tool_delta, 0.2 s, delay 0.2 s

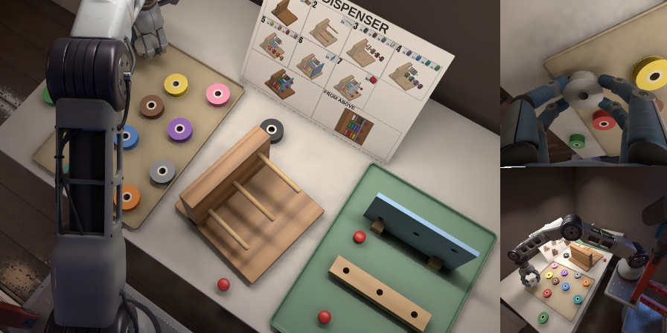R -263 1063 753, -14 99 -5, 55 3 -83, 40, tips 19 -28 146, 18 28 146, -18 28 146, -18 -29 146. Base. Camera 1124, -1 93 37, 100 1 0

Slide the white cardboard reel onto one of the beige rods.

R500557431514517477485t500512496i500481494m500482495r500520494 B500500500
